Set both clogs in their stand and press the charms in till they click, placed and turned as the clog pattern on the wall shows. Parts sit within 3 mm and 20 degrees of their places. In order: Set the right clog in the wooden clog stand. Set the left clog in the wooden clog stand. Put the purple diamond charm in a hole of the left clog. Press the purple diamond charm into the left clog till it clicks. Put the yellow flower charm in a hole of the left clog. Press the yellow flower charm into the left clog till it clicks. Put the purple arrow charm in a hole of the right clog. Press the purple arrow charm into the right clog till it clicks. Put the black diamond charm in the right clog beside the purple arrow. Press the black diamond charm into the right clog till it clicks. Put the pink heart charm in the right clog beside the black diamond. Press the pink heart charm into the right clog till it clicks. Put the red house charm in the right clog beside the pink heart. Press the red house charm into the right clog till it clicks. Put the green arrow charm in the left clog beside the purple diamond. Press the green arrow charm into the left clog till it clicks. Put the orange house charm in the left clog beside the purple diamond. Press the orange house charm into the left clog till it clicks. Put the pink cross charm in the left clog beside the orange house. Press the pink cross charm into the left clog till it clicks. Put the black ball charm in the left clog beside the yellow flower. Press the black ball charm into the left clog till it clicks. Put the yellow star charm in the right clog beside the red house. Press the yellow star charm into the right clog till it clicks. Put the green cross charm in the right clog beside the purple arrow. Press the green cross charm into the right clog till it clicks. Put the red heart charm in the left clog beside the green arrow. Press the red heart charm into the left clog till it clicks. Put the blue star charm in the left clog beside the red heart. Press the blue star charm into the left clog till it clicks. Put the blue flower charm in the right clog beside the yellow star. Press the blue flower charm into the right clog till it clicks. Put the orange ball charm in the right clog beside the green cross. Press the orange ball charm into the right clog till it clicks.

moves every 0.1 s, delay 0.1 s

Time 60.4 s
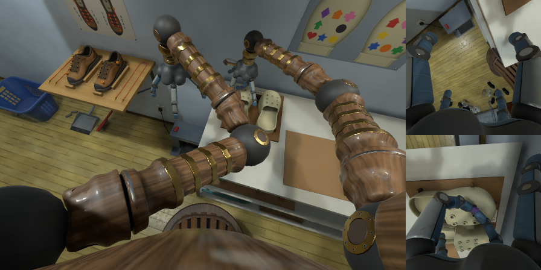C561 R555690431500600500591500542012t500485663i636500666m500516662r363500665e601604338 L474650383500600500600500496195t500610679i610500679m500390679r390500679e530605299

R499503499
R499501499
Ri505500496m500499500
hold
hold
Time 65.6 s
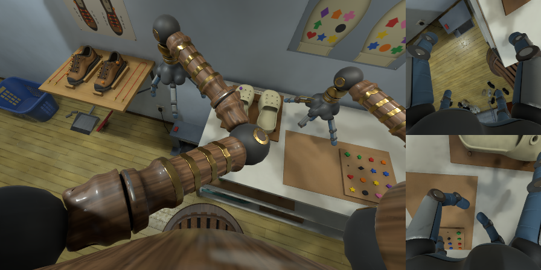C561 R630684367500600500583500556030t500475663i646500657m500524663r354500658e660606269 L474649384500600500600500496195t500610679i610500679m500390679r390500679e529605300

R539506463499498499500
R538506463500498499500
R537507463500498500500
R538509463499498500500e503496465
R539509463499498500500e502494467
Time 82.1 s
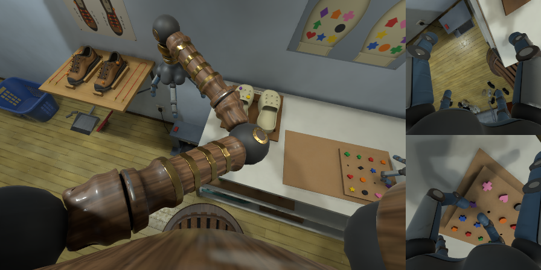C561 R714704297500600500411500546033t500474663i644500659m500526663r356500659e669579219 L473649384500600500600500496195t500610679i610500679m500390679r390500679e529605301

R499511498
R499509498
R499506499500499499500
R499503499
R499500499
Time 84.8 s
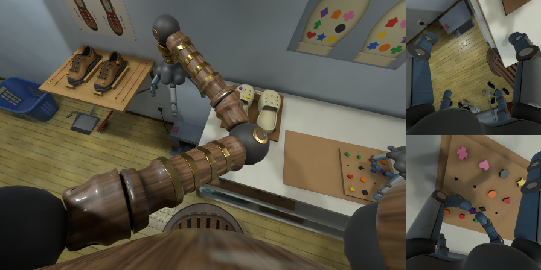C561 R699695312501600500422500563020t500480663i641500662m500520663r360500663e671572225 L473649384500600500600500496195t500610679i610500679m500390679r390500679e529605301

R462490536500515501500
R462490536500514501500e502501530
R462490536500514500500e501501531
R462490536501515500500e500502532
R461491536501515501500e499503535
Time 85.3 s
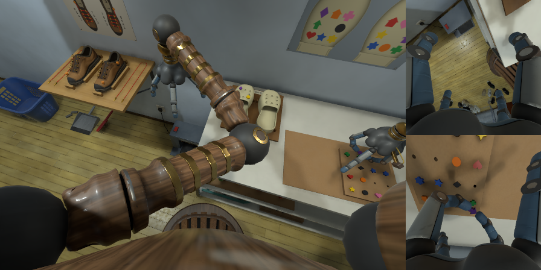C561 R679690332501600500443501582020t500480663i641500662m500520663r365500667e672572239 L473650384500600500600500496195t500610679i610500679m500390679r390500679e529605300

R462490536500514501500e498504538
R462490537500514500500e497504538
R462491536501514500500e496504537
R462491536501514500500
R462491536500514500500
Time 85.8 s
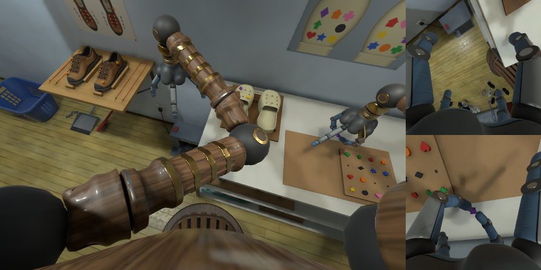C561 R658685353500600500469500595020t500480663i641500662m500520663r365500667e671572258 L474649384500600500600500496195t500610679i610500679m500390679r390500679e529605300

R461493536500515501500
R461494537500515501500e487508543
R461495536501514500500e485506545
R461496536501514499500e484505542
R462497536501515500500
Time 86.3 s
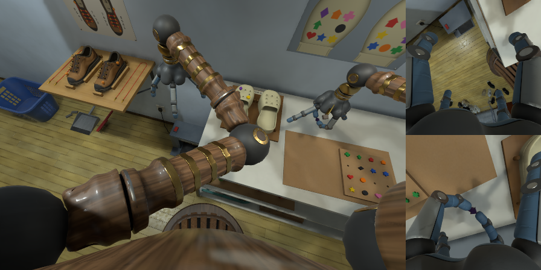C561 R636683375500600500499500600020t500480663i641500662m500520663r365500667e664575284 L474650384500600500600500496195t500610679i610500679m500390679r390500679e529605300

R462496537501515500500
R461497536500514500500
R461498536500514500500e474507543
R462498536501514500500e472506542
R463498535501514500500e471507539
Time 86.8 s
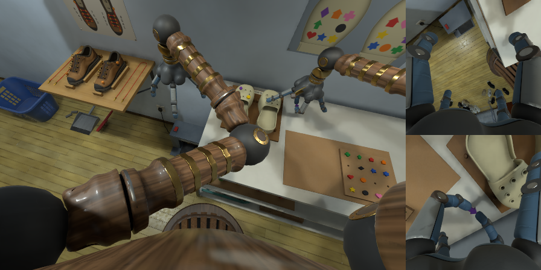C561 R616682396500600499527501596020t500480663i641500662m500520663r365500667e651578306 L474649384500600500600500496195t500610679i610500679m500390679r390500679e529605299

R466499532501514500500e471508535
R474503523501512500500
R484505514501509500500
R493504505501505500500
hold
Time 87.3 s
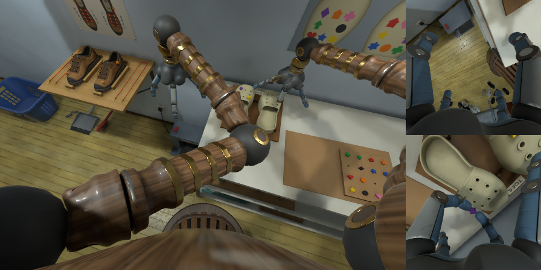C561 R603683408500600499547501588020t500480663i641500662m500520663r365500667e642582316 L474650383500600500600500496195t500610679i610500679m500390679r390500679e530605299

hold
R499498499
hold
hold
hold
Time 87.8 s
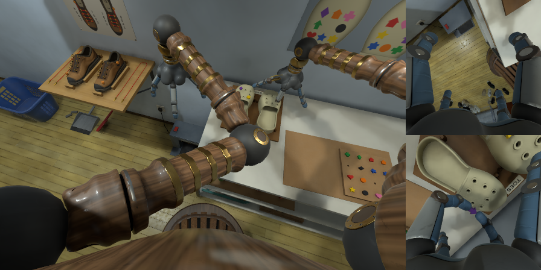C561 R602684409500600500548500588020t500480663i641500662m500520663r365500667e641582317 L474649383500600500600500496195t500610679i610500679m500390679r390500679e530605299

R499499499
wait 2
R499503499
R499508499
R499510498
R500509498
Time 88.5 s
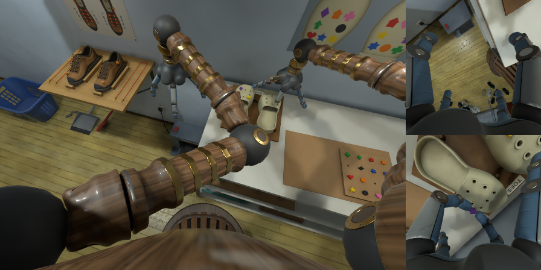C561 R602686409500600500548500588020t500480663i641500662m500520663r365500667e641583317 L474649383500600500600500496195t500610679i610500679m500390679r390500679e530605299

R500507499
R499504499
R499503499
R499502499
R499501499
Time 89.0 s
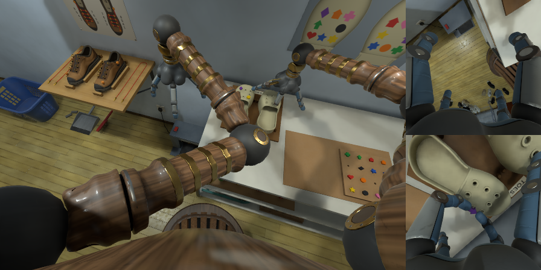C561 R602690409500600500548500588020t500480663i641500662m500520663r365500667e640586317 L474649383500600500600500496195t500610679i610500679m500390679r390500679e530605299

hold
hold
hold
Rm500499499r497500498
Rt500499500m500499500r499500500
Rm500501500
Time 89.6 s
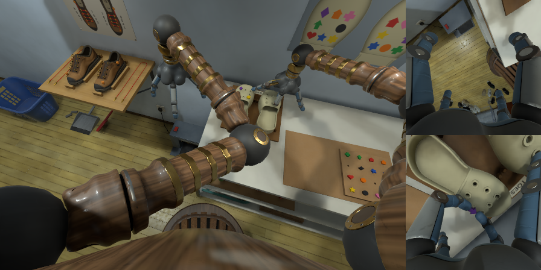C561 R602690409500600500548500588020t500480663i641500662m500520663r365500667e640586317 L474650383500600500600500496195t500610679i610500679m500390679r390500679e530605299

Rt500498500m500502500
Rt500498500m500503500
Rt500498500m500503500
Rt500498500i502500498m500502500r495500497
Ri504500497r492500494
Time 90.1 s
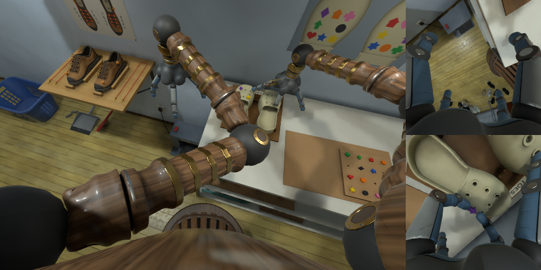C561 R602690409500600500548500588026t500478663i641500662m500523663r365500666e640586317 L474650383500600500600500496195t500610679i610500679m500390679r390500679e530605299

R499496499
R499492499r496500496e498494504
R501490502i503500497r497500497e497494505
R505492508r497500497
R507496510
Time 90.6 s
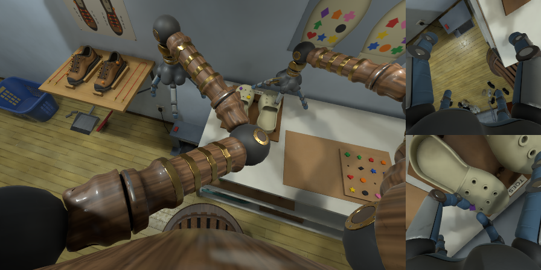C561 R603688410500600500548500588028t500477663i645500659m500524663r357500660e641584318 L474650383500600500600500496195t500610679i610500679m500390679r390500679e530605299

R506500509
R503503505r499500499
R500505500
R498507497
R498508497
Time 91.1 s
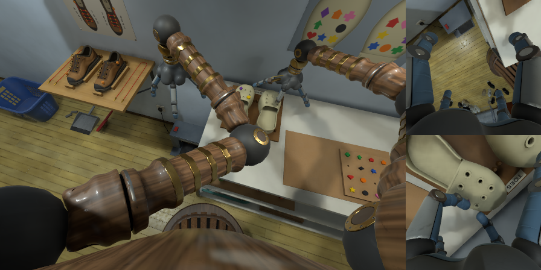C561 R605689413499600500548501588027t500477662i646500658m500524663r354500658e638585319 L474650383500600500600500496195t500610679i610500679m500390679r390500679e530605299

R499509497t500498502
R499509498
R500509498t500495505
R500507499501500499500t500494507
R500507499t500493508
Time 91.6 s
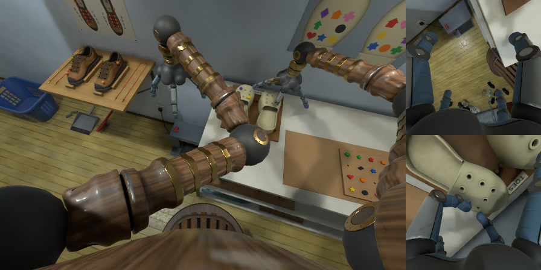C561 R605691413499600499548501588024t500480658i646500658m500524663r354500658e638587320 L474650384500600500600500496195t500610679i610500679m500390679r390500679e530605300

Rt500492509
Rt500492510
R500502499t500494506
R499493499t500495504i498500502m500498499r502500502e500495502
R502485495t500497502i495500504m500497499r505500504e505489499
R507477488501502499500i493500505r506500505
